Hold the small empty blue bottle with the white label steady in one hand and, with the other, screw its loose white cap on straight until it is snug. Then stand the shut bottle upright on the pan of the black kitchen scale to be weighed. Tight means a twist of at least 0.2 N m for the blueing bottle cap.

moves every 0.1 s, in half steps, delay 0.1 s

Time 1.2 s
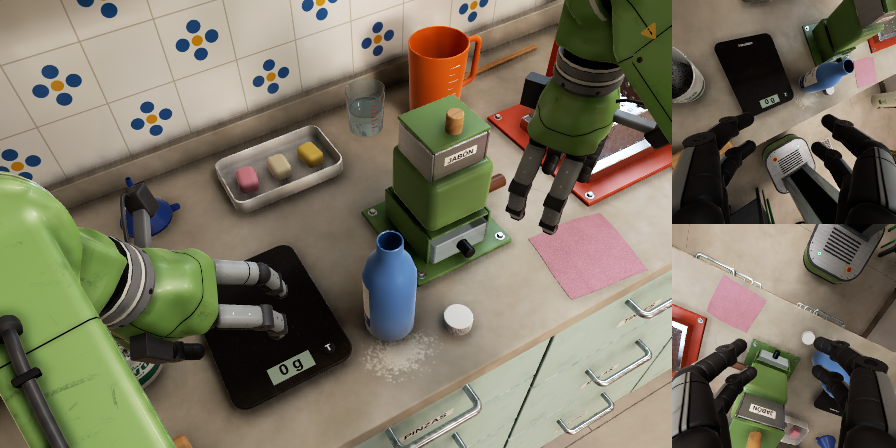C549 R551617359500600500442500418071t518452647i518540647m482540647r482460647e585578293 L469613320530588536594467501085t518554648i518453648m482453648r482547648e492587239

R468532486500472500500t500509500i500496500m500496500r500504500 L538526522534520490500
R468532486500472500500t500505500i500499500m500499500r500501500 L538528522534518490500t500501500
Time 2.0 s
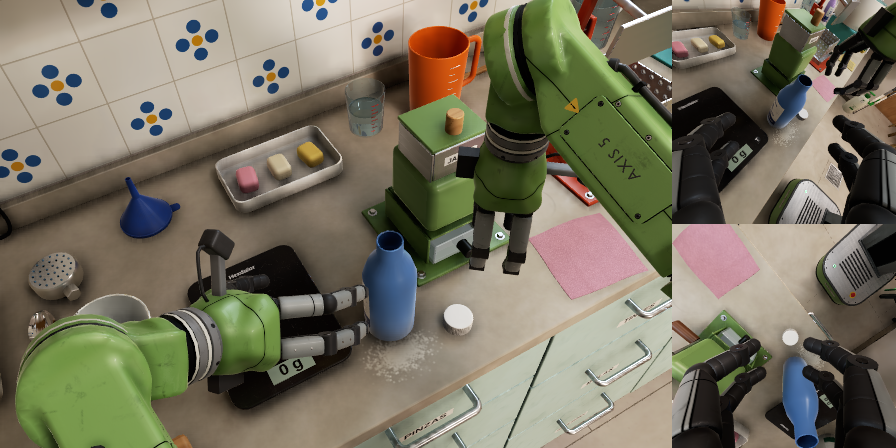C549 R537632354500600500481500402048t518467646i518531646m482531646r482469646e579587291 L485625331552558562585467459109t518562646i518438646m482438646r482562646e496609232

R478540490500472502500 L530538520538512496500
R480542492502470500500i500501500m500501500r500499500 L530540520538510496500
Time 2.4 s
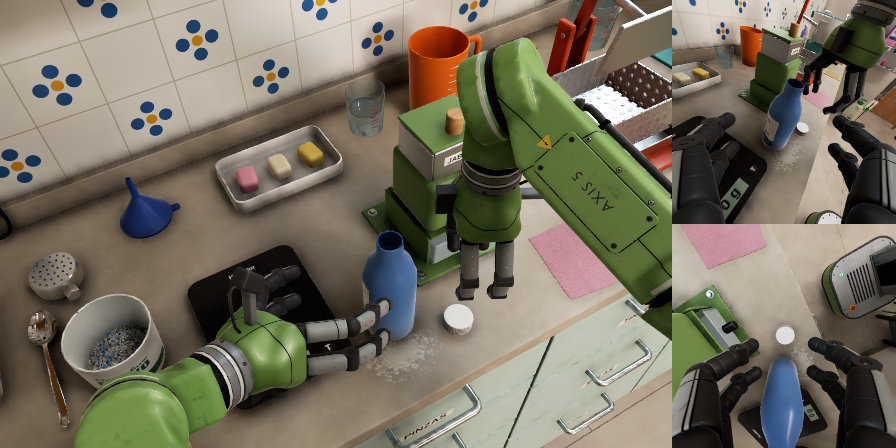C549 R532641352500600500503500400054t518465647i518535646m482535646r482465646e576591290 L491633336560538571580478444109t518562647i518438646m482438646r482562646e499618229

R492538496500472502500 L520540514540508498500
R496532496500472500500 L514534512540506500500
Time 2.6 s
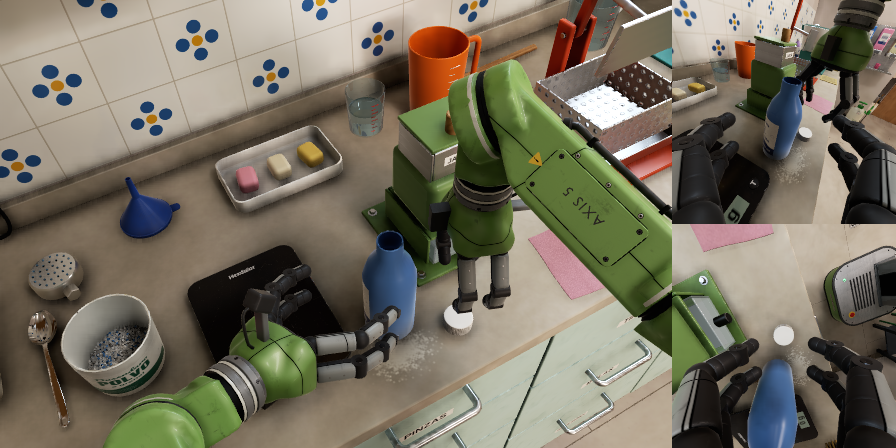C549 R531646352500600500514500401054t518465647i518535646m482535646r482465646e576593290 L494638338562528573578486439109t518562647i518438646m482438646r482562646e500621229

R500524496500476500500 L510524508532502500500
R502514498500484500500 L506514502524502500500
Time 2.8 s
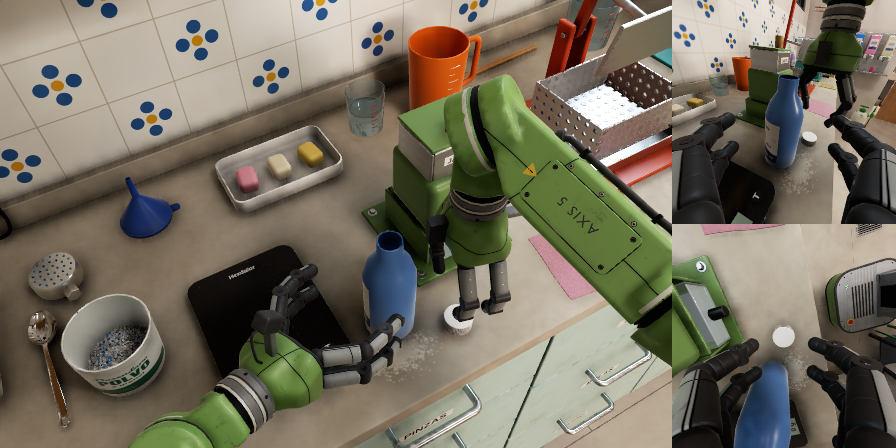C549 R530649352500600499524499403054t518465647i518535646m482535646r482465646e576595290 L495641339564517575577495436109t518562647i518438646m482438646r482562646e500624229

R502506498502492500500 L504508500514500500500
Re498500500 Le498512502
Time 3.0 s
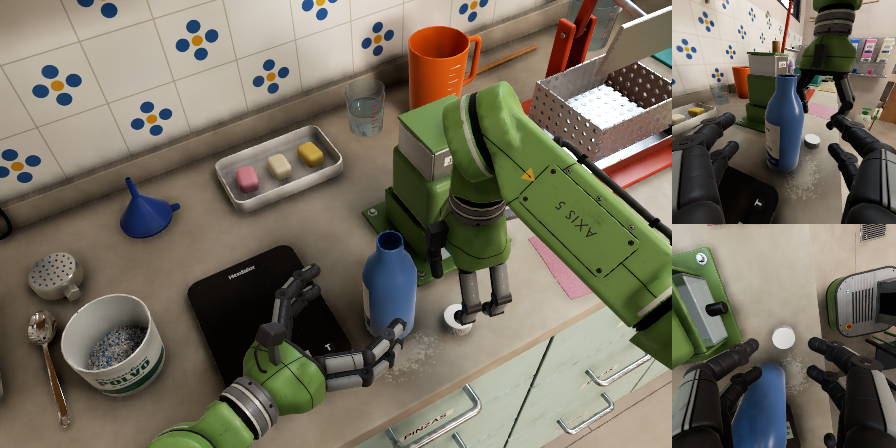C549 R530651352500600500529500404054t518465647i518535646m482535646r482465646e576595290 L495642340564511576576499436109t518562647i518438646m482438646r482562646e500626229

hold
hold
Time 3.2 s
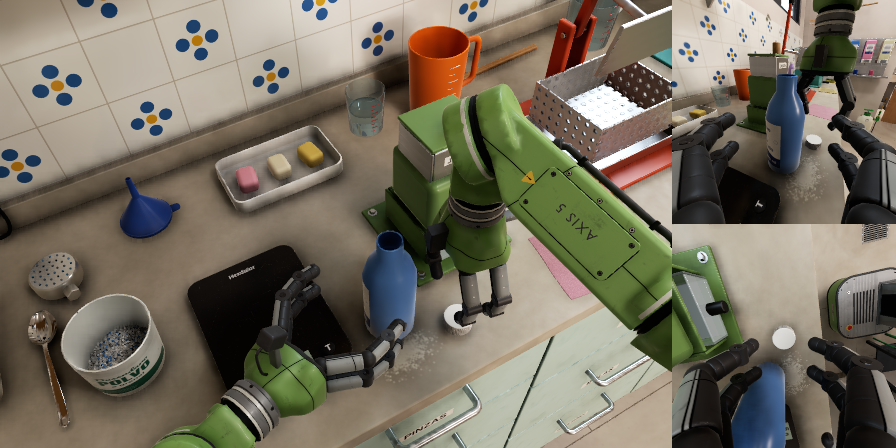C549 R530651352500600500529500404054t518465647i518535646m482535646r482465646e576596289 L495643340564510576577500436109t518562647i518438646m482438646r482562646e500627229

hold
hold
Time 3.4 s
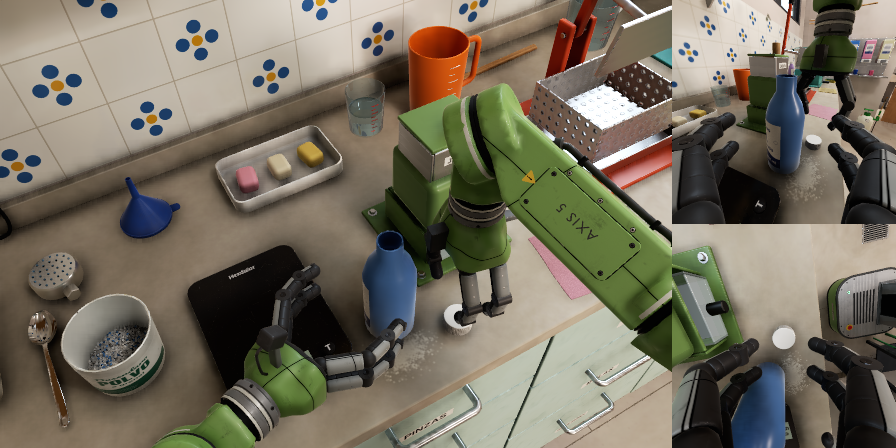C549 R530651352500600500529500404054t518465647i518535646m482535646r482465646e576595289 L495643340564511576577500436109t518562647i518438646m482438646r482562646e500627229

R502498498 L502498498
R504498496 L504496496500502500500
hold
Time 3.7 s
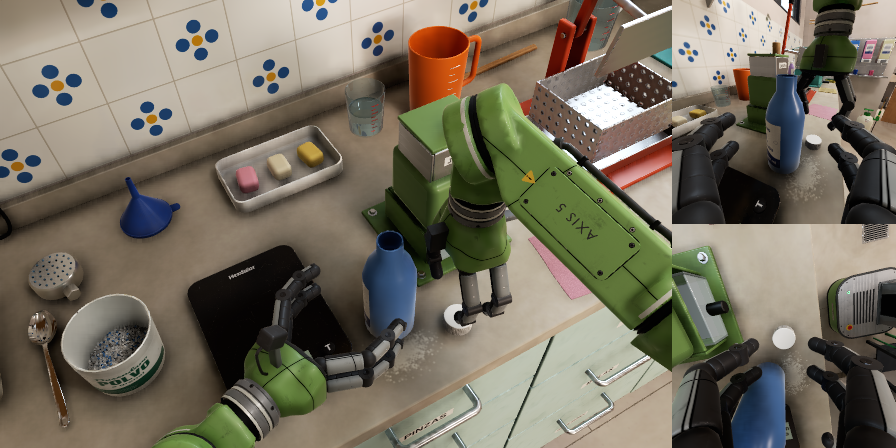C549 R530651352500600500529500404054t518465647i518535646m482535646r482465646e576595289 L495643340564511576577500436109t518562647i518438646m482438646r482562646e500627229

L504498498
hold
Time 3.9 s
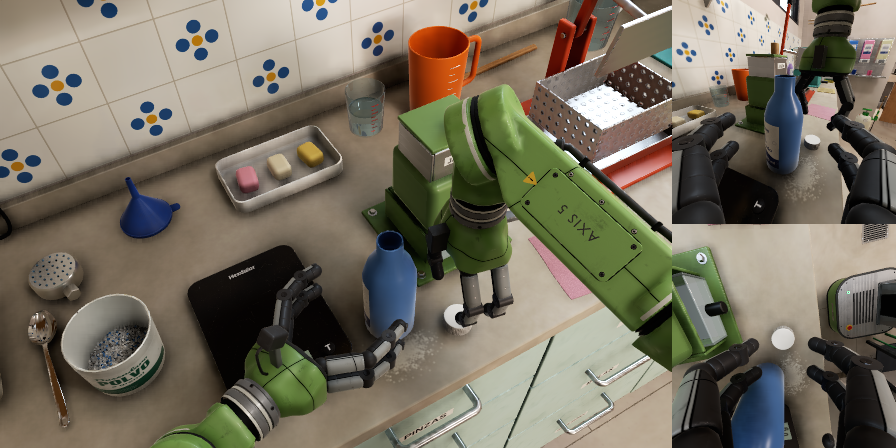C549 R531651352500600500529500404054t518465647i518535646m482535646r482465646e576596289 L496642340564511576576500435109t518562647i518438646m482438646r482562646e500627229

hold
R502506498t500504500i500497500m500497500r500503500 L504504502t500495500i500504500m500504500r500496500
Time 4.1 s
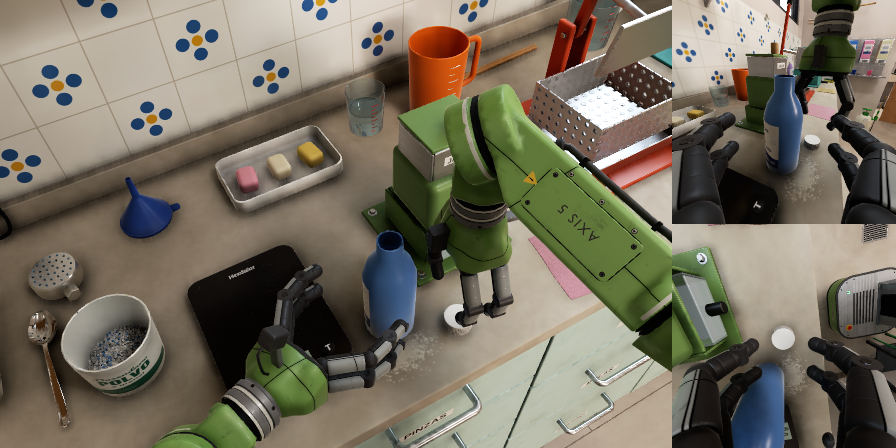C549 R531651352500600500529500404054t518465647i518535646m482535646r482465646e576596289 L496642340564511576576500435109t518562647i518438646m482438646r482562646e500627229

R502516500500498502500t500506500i500495500m500495500r500505500 L510512508t500490500i500509500m500509500r500491500
R502530500 L520520520t500490500
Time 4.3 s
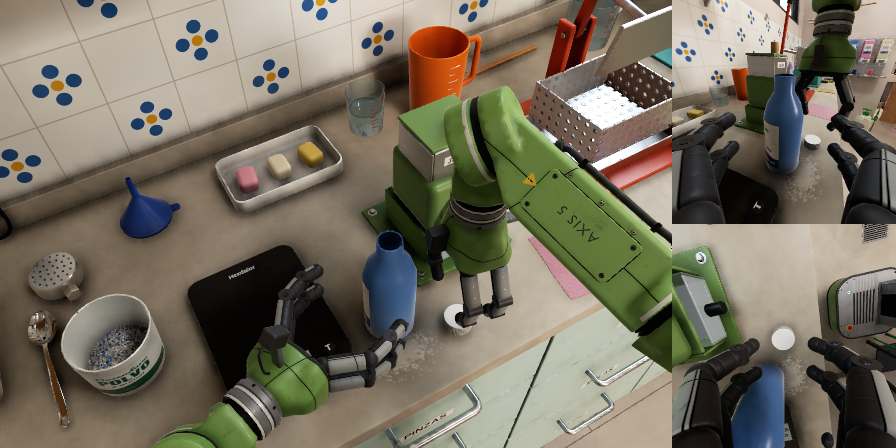C549 R531652352500600500529500404051t518466647i518534647m482534647r482466647e576596289 L496643340564510576576500435105t518560647i518439646m482439646r482561646e500627229

R502542500t500504499i500494499m500494499r500506499 L528528528t500492501i500513502m500513502r500487502
R502548500500500500500t500511497i500485497m500485497r500515497 L532526534t500504500i500502500m500502500r500498500
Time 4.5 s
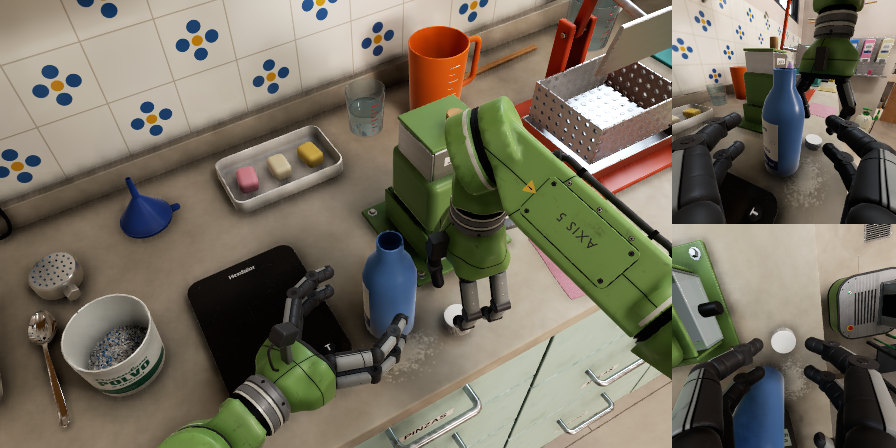C549 R531656352500600500530500405045t518470647i518531647m482531647r482469647e576598289 L499646343564510576576500435091t518553647i518445646m482445646r482555646e500627230

R502548500t500500499i500499500m500499500r500501500 L532524536t500501500i500504500m500504500r500496500
R502542500t500498501 L528516532
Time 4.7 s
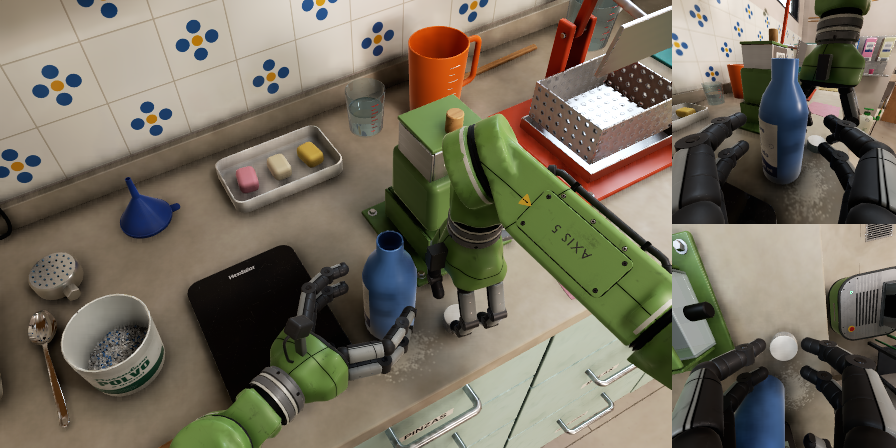C549 R531661352500600500530500405032t518475645i518524645m482524645r482476645e576600289 L502649347565510576576500435089t518554647i518449647m482449647r482551647e500627233

R502532498 L524510524t500496500
R502520498 L518506514t500496500i500506500m500506500r500494500
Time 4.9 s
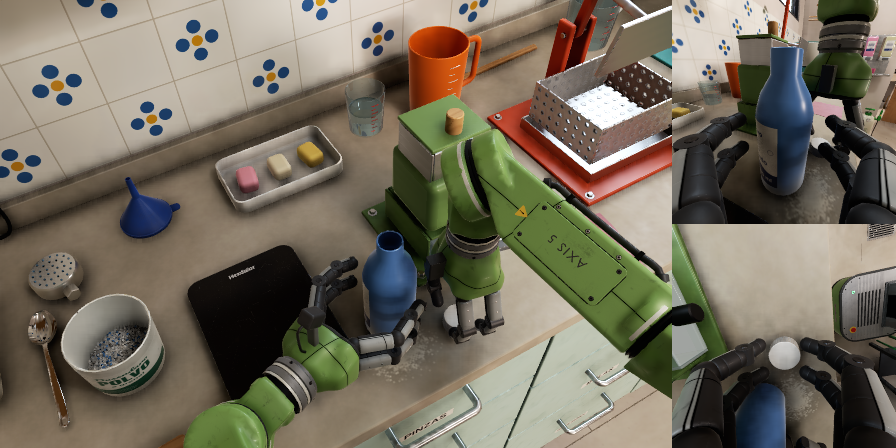C549 R531666352500600500530500405039t518472646i518527646m482527646r482473646e576602289 L505651350565510576576500435087t518553647i518450647m482450647r482550647e500627236

R502512496t500499500 L510502508t500484500i500524498m500524498r500476498
R502504496 Lt500499500i500499500m500499500r500501500
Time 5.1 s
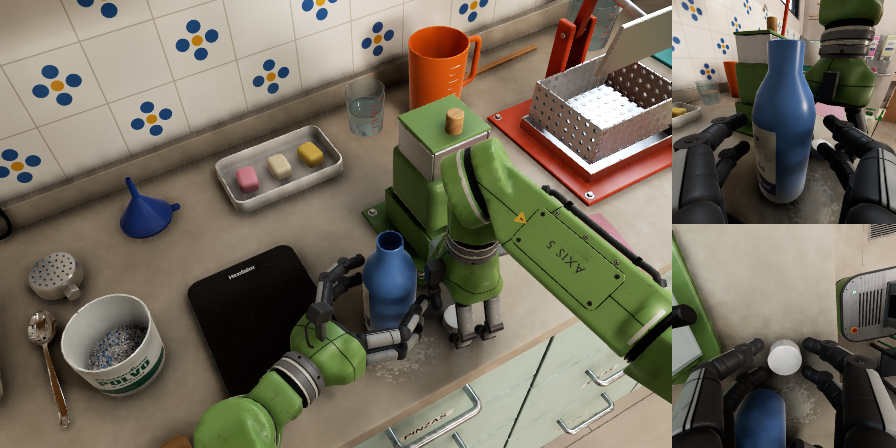C549 R531668352500600500530500405042t518471647i518529646m482529646r482471646e576604289 L506651352564510576576500435082t518551647i518453647m482453647r482547647e501626237

L502498500t500501500i500494500m500494500r500506500
L502500498i500487500m500487500r500511500
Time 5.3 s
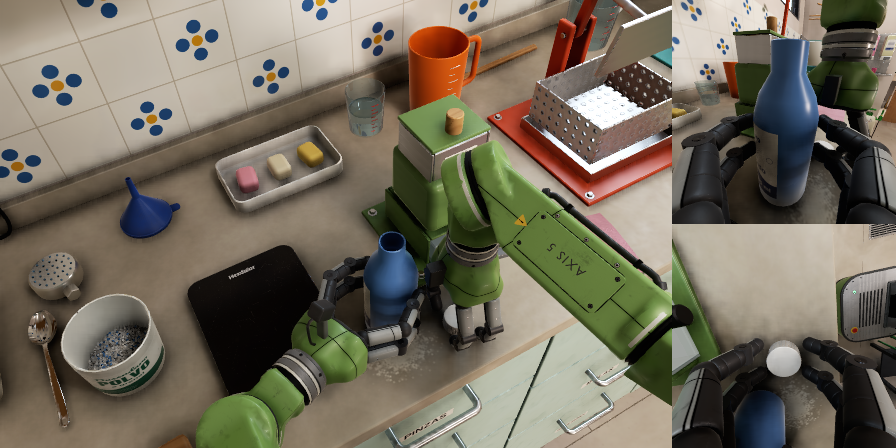C549 R531668352500600500530500405042t518470647i518529646m482529646r482471646e576604289 L507651352564510576576500435070t518545647i518459647m482459647r482542647e501626238

Li500494500m500494500r500505500
Li500498500m500498500
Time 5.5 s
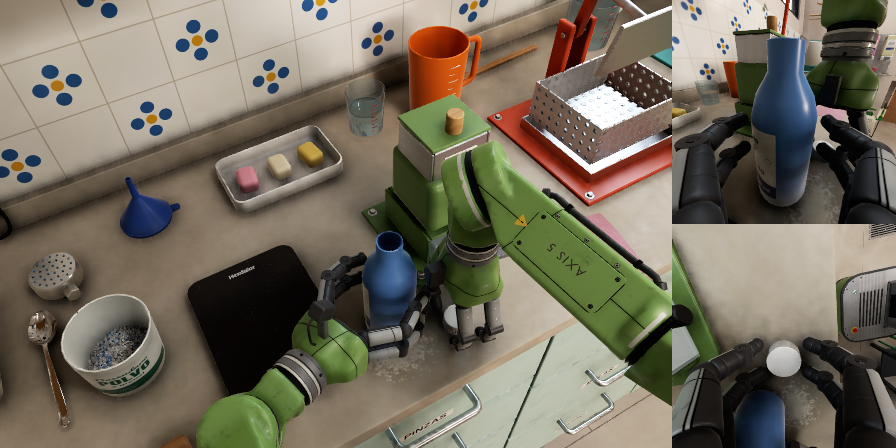C549 R531668352500600500530500405042t518470647i518529646m482529646r482471646e576604289 L507651352564511576576500435082t518549647i518451647m482451647r482549647e501626238

hold
hold
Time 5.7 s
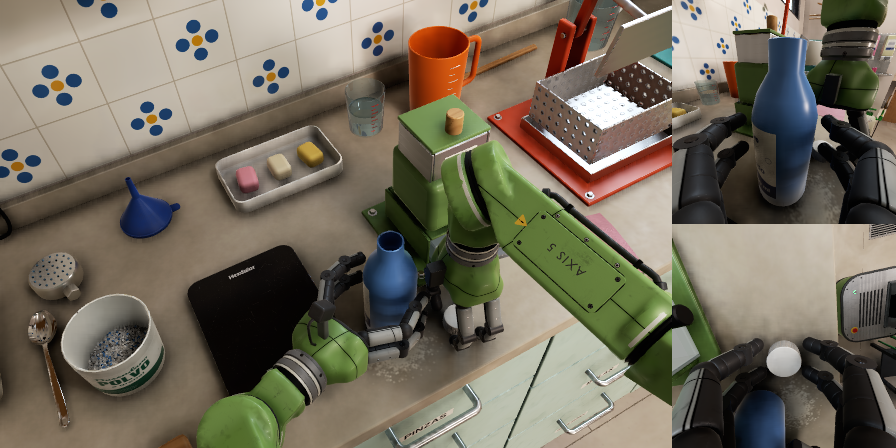C549 R531668352500600500530500405042t518470647i518529646m482529646r482471646e576604289 L507651352564511576576500435083t518549647i518450647m482450647r482550647e501626238

L500498496
hold
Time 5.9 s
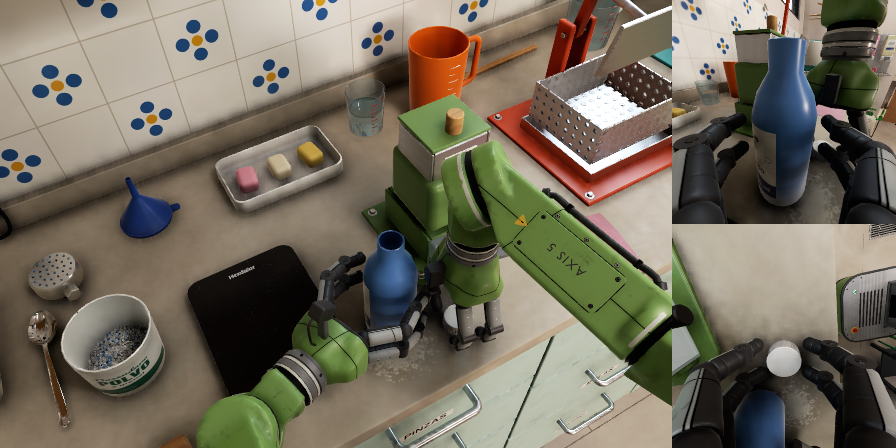C549 R531668352500600500530500405042t518470647i518529646m482529646r482471646e576604289 L507651352564511576576500435083t518549647i518450647m482450647r482550647e501626238

L500498498
hold
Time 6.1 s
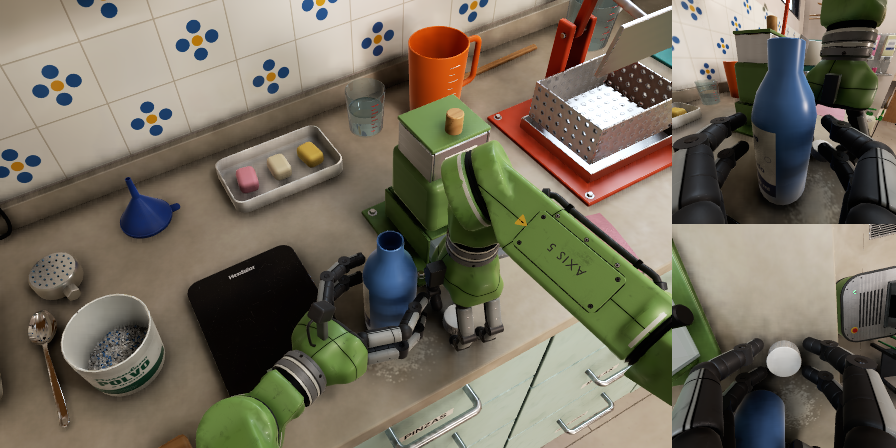C549 R531668352500600500530500405042t518470647i518529646m482529646r482471646e576604289 L507651352564511576576500435083t518549647i518450647m482450647r482550647e501626238

hold
Rt500505500i500496500m500496500r500504500 Lt500495500i500505500m500505500r500496500
hold
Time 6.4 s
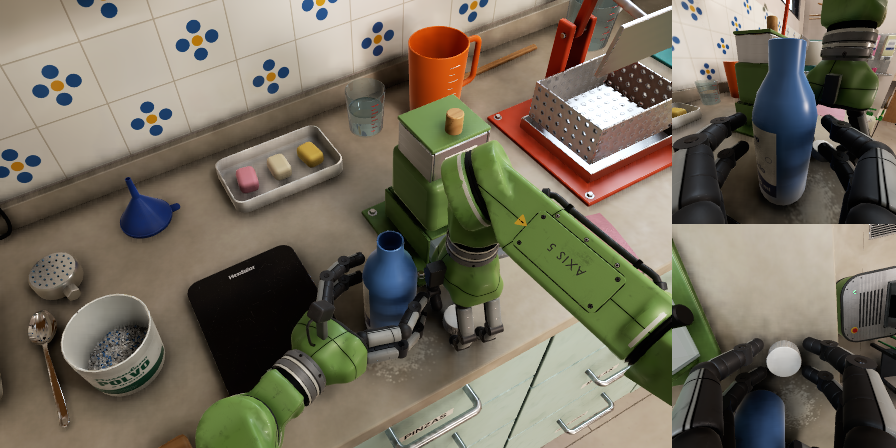C549 R531668352500600500530500405042t518470647i518529646m482529646r482471646e576604289 L506651352564511576576500435083t518549647i518450647m482450647r482550647e501626238

Rt500505500i500496500m500496500r500504500 Lr500496500
Rt500505500i500496500m500496500r500504500 Li500505500m500505500r500495500
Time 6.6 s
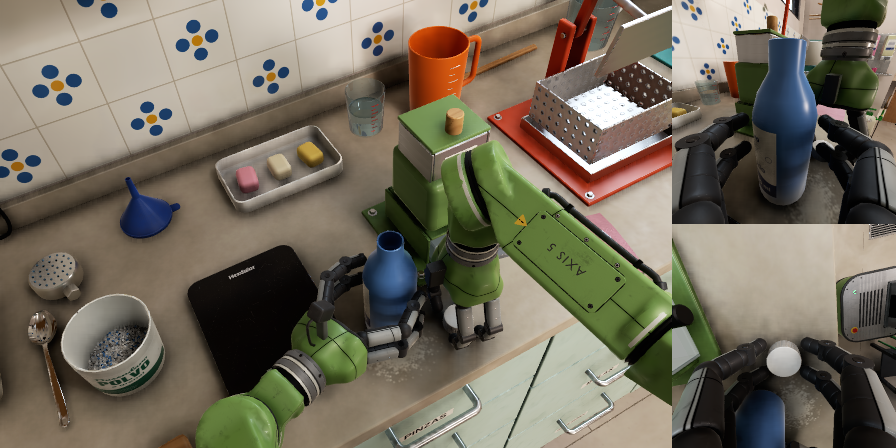C549 R531668352500600500530500405035t518474647i518526646m482526646r482474646e576604289 L506651352564511576576500435075t518545647i518454647m482454647r482547647e501626238

Rt500505500i500496500m500496500r500504500 Li500505500m500505500r500495500
Rt500505500i500496500m500496500r500504500 Li500505500m500505500r500495500
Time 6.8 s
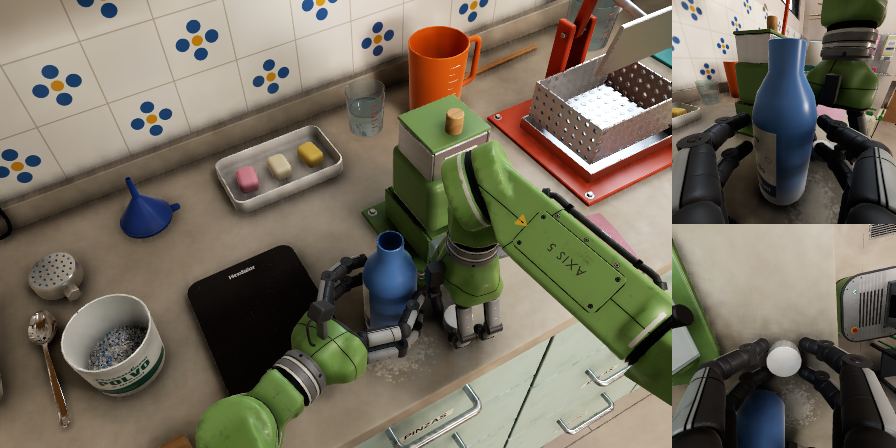C549 R531668352500600500530500405031t518477647i518524646m482524646r482476646e576604289 L506651352564511576576500435072t518544647i518456647m482456647r482545647e501626238

Rt500505500i500496500m500496500r500504500 Lt500496500i500505500m500505500r500495500
Rt500505500i500496500m500496500r500504500 Li500505500m500505500r500495500
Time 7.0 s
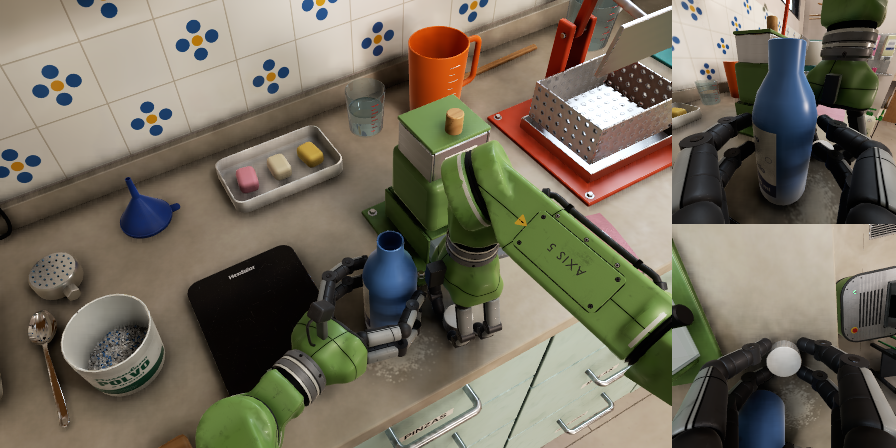C549 R531668352500600500530500405025t518480647i518522646m482522646r482478646e576604289 L506651352564511576576500435069t518544647i518459647m482459647r482542647e501626238

Rt500505500i500496500m500496500r500504500 Lt500495500i500505500m500505500r500495500
Rt500503500i500496500m500496500r500504500 Lt500495500i500500499m500501500r500500499
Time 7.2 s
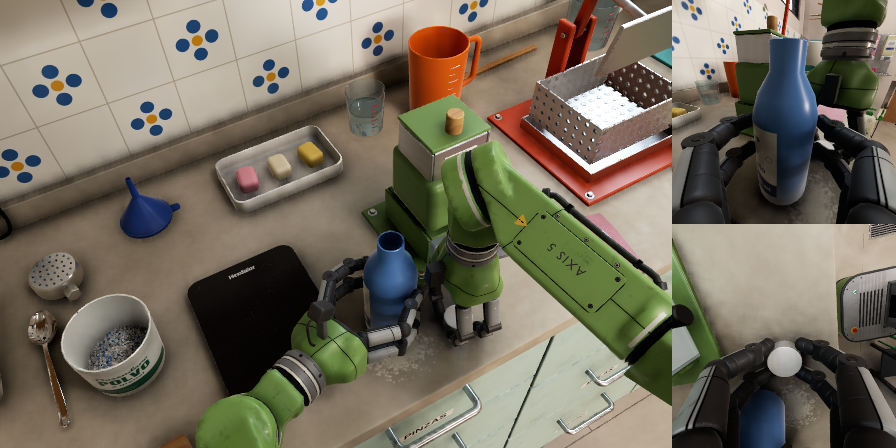C549 R531668352500600500530500405021t518483647i518520646m482520646r482480646e576604289 L506651352564511576576500435065t518541647i518460647m482461647r482540647e501626238

Rt500500499i500501500m500501500r500504500 Lt500496499i500505499m500505499r500494499
Rt500505498i500494498m500493498r500506498 Lt500489498i500518497m500518497r500482497
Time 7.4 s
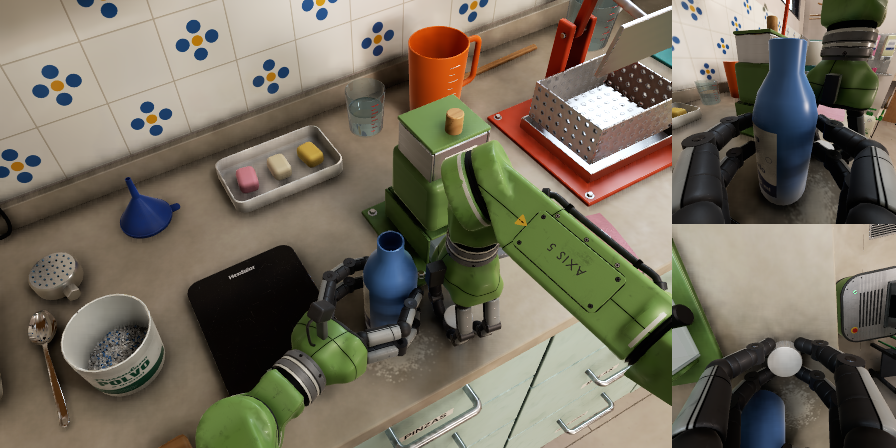C549 R531668352500600500530500405020t518484647i518519647m482519647r482481647e576604289 L506651352564511576576500435064t518540647i518460647m482461647r482540647e501626238

Rt500514494i500482493m500482493r500516493 Lt500481496i500531493m500530493r500471494
Rt500519492i500474488m500473488r500524489 Lt500479495i500533491m500533491r500468492
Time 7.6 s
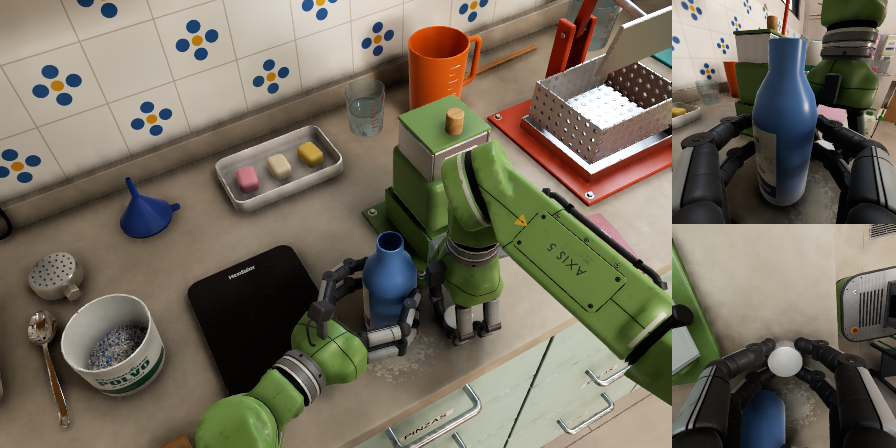C549 R531668352500600500530500405019t518484646i518519646m482519647r482483646e576604289 L506651352564511576576500435061t518539646i518462646m482462646r482539646e501626238

R502494498t500514494i500480492m500479491r500519492 Li500531492m500531492
R502486498
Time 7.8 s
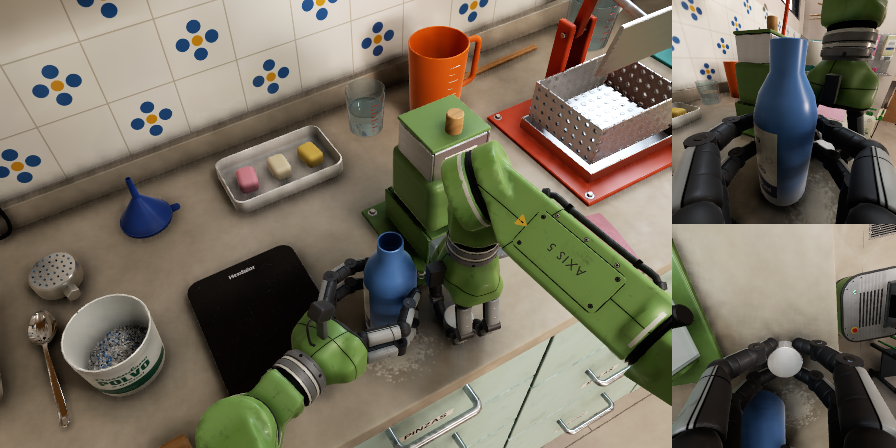C549 R531668352500600500530500405014t519486646i518516645m482517646r482484645e576604289 L506651352564511576576500435058t518538646i518464646m482464646r482538646e501626238

R500474498
R500460498
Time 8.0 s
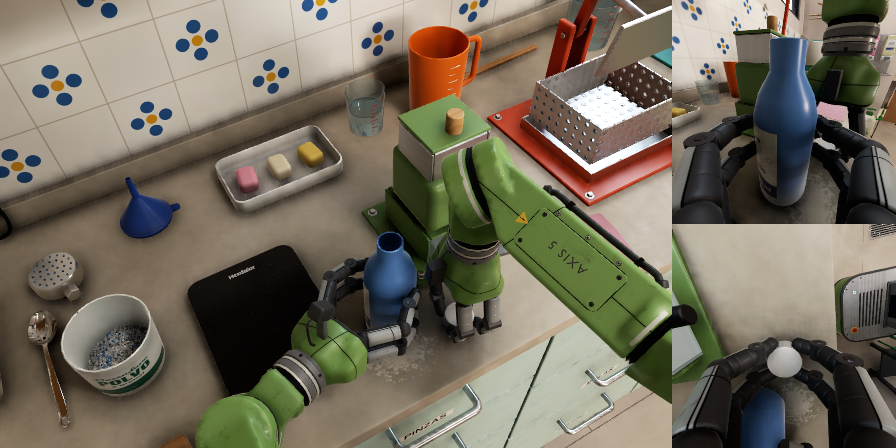C549 R531666352500600500530500405014t519486646i518516645m482517646r482484645e576604289 L506651352564511576576500435058t518538646i518464646m482464646r482538646e501626238

R502450498
R502444498
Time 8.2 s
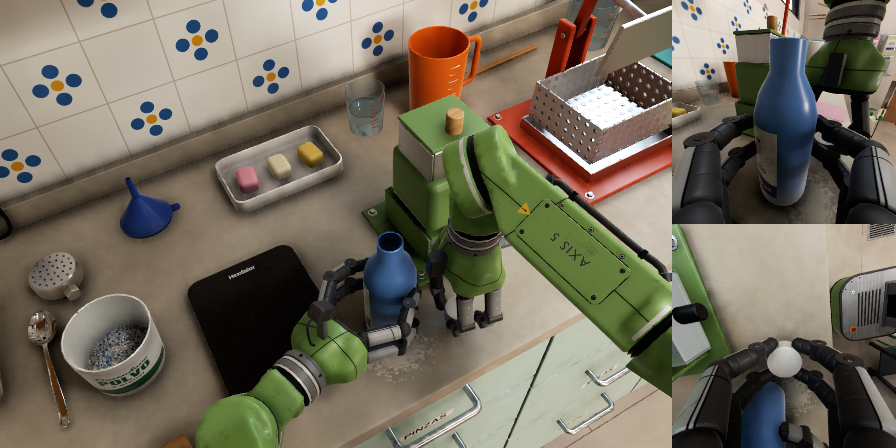C549 R531662352499600500530500405014t519486646i518516645m482517646r482484645e576602289 L506651352564511576576500435058t518538646i518464646m482464646r482538646e501626238

R500444498
R500444498
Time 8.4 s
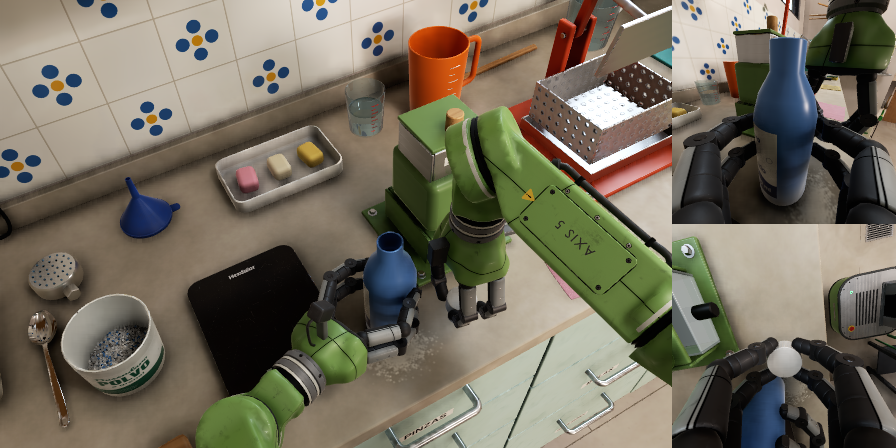C549 R531656352499600500530500405014t519486646i518516645m482517646r482484645e576600289 L506651352564511576576500435058t518538646i518464646m482464646r482538646e501626238

R500444498500492500500
R500444498500480500500
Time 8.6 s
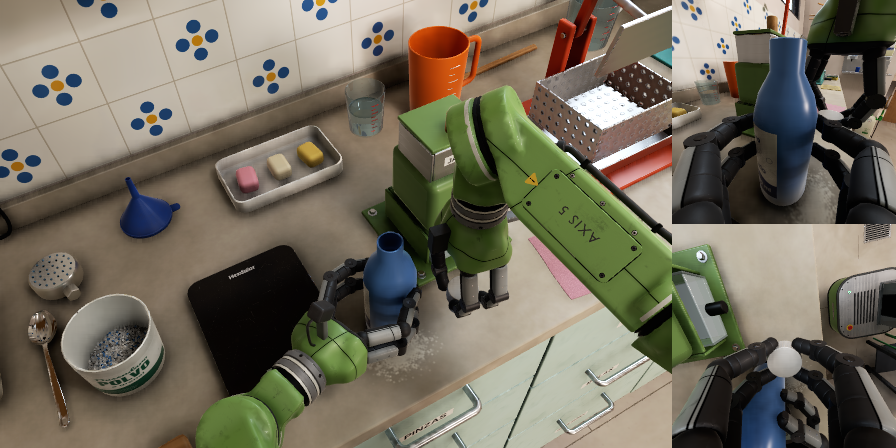C549 R531650352499600500531501405014t519486646i518516645m482517646r482484645e576597289 L506651352564511576576500435058t518538646i518464646m482464646r482538646e501626238

R498444498502464502500
R498444498502448502500
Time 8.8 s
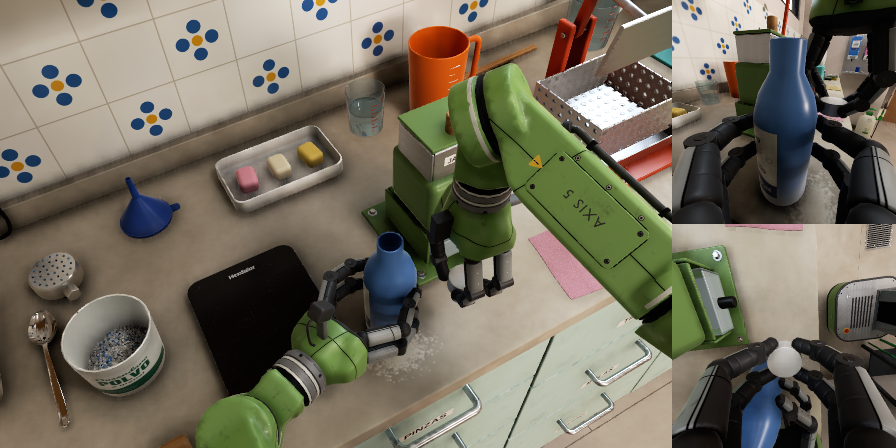C549 R530644352499600501540501408014t519486646i518516645m482517646r482484645e576593289 L506651352564511576576500435058t518538646i518464646m482464646r482538646e501626238

R498444496504440502500t499514494i501480492m501480492r501519492 L502496498
R498444496504438502500t499516493i501478490m501477490r501522490e500476500 L502494498e498496504
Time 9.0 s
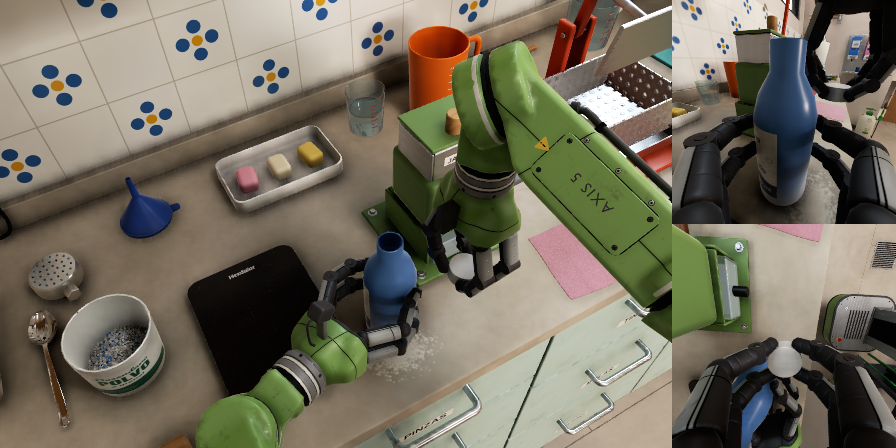C549 R530638352498600501558502418014t519486646i518516645m482517646r482484645e576590289 L506651352564511576576500435058t518538646i518464646m482464646r482538646e501626238

R498446496506436502500t499517492i501475488m501475488r501525488e498482500 L500488498
R496444498506436502500t499518491i501474487m501473487r501526487e498482504 L500484498
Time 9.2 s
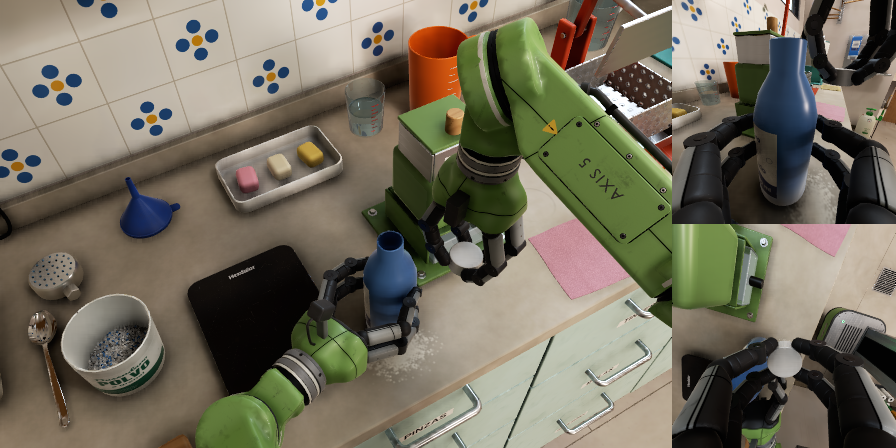C549 R530632352497600503575504434014t519487646i518516645m482517646r482484645e576587289 L507651352564511576576500435058t518538646i518464646m482464646r482538646e501626238

R496444496506438500500m501473487r501526487e496476504 L502480498e502500498
R494446496506438500500m501474487e496476502 L502482498e502504498
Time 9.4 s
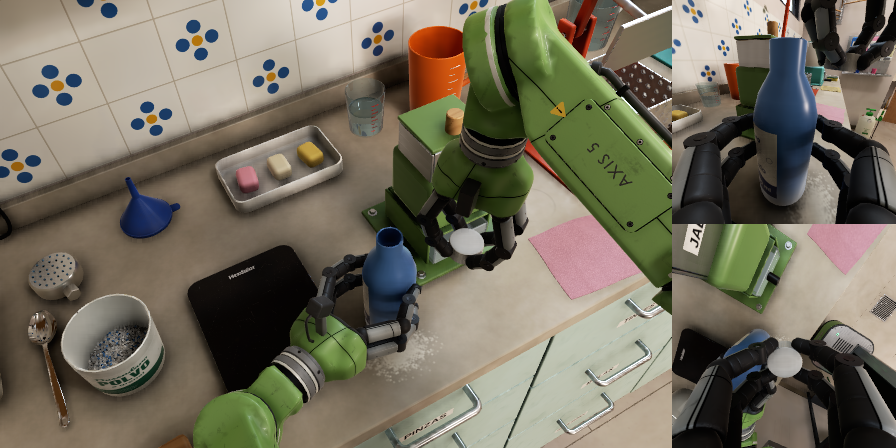C549 R529626352495600504588506453013t519487646i518516645m482516645r482485645e576585289 L506649352564511576576500435058t518538646i518464646m482464646r482538646e501625238

R492446494506438500500e494476502 L502482498e500502498
R490444494508438500500e494476506 L500482498
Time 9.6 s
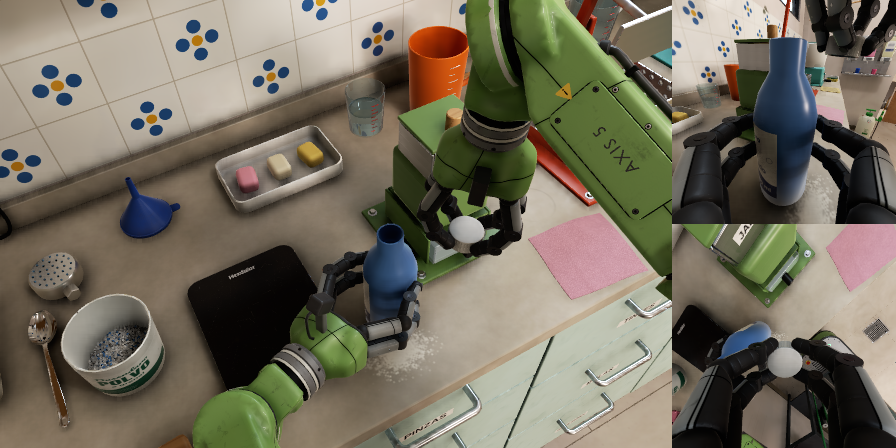C549 R528621352494600506597507475013t519487645i518516645m482516645r482485645e576582289 L506647352564511576576500435058t518538646i518464646m482464646r482538646e501626237

R486448494508436500500e492476504 L500488498
R480450494508436500500e488474504 L502492498e500500502
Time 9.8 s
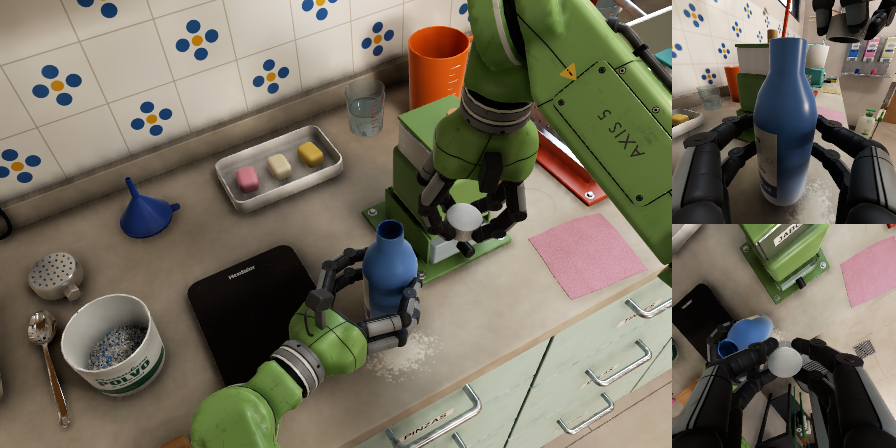C549 R527615351493599507600507498013t519487645i518516645m482516645r482485645e575580289 L506646352564511576576500435058t518538646i518464646m482464646r482538646e501625237

R472462490508438500500e482484504 L502496498
R460478488510438498500e478492500
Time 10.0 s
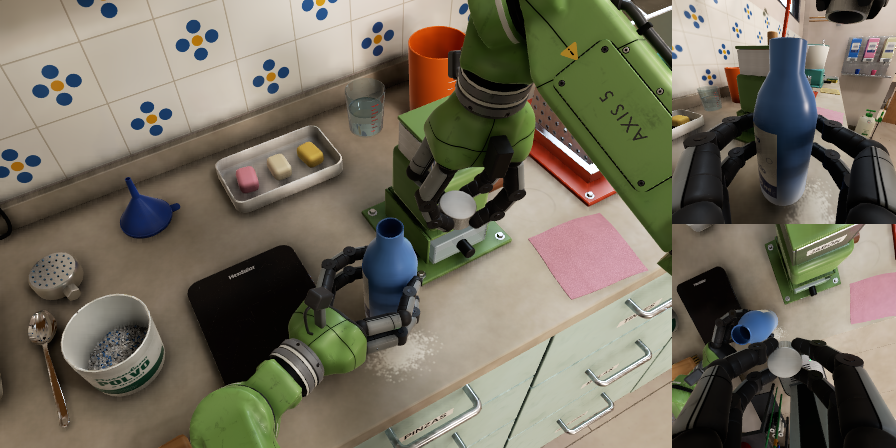C549 R524610351491599508597507522013t519487645i518516645m482516645r482485645e574577289 L507645352564511576576500435058t518538646i518464646m482464646r482538646e501625237

R456494488512438498500e478498498
R462510490510438498500i501474488m501474487r501525488
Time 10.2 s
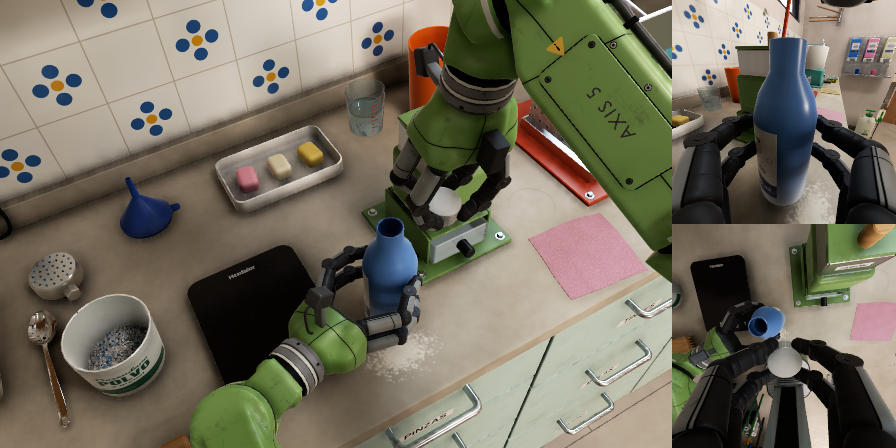C549 R519608350490599510590505544013t519487645i518516645m482516645r482485645e572576289 L506645352564511576576500435058t518538646i518464646m482464646r482538646e501626237

R474514490508448498500
R484512492508462500500
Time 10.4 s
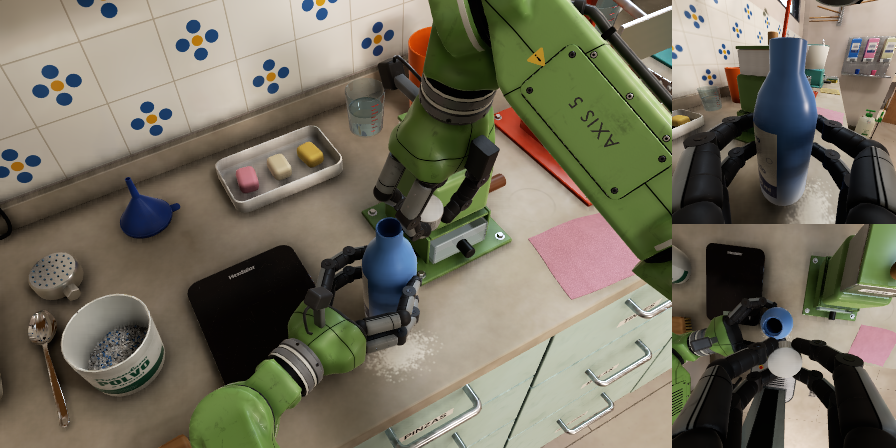C549 R515610349489599511578502563013t519487645i518516645m482516645r482485645e570576288 L506645352564511576576500435058t518538646i518464646m482464646r482538646e501626237

R492506496506478500500t498518492i501474488m501474488r501525488
R500500498502490500500i501474488m501474488r501525488
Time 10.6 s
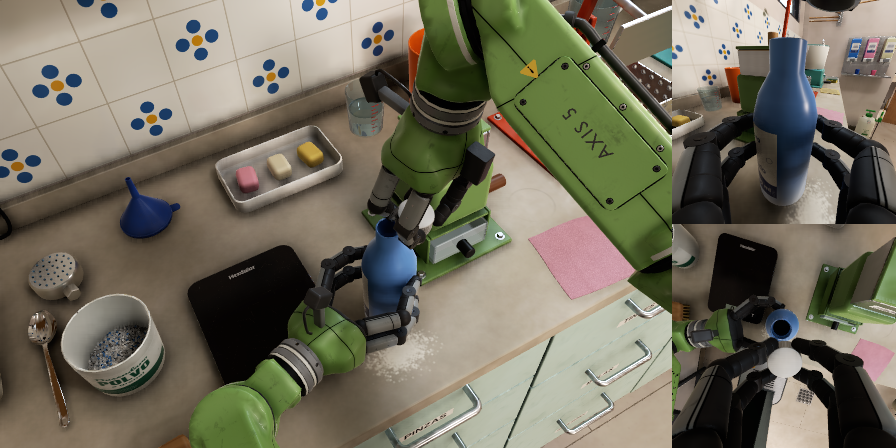C549 R513611348488599512570500572013t519487646i518516645m482516645r482485645e570577287 L506645352564511576576500435058t518538646i518464646m482464646r482538646e501626237

Ri501474488m501474488r501525488 L502498498
Ri501474488m501474488r501525488
